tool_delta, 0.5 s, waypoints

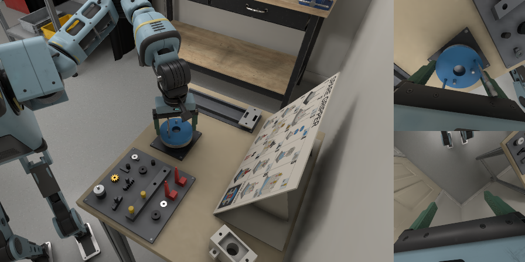R -484 368 133, 0 100 0, 87 0 50, 110. L -47 647 604, 0 100 1, -98 0 -19, 103. Base. Camera 1554, 2 74 68, 100 -3 0

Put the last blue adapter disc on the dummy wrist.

R500500500 L500500501500502500507 B500500500
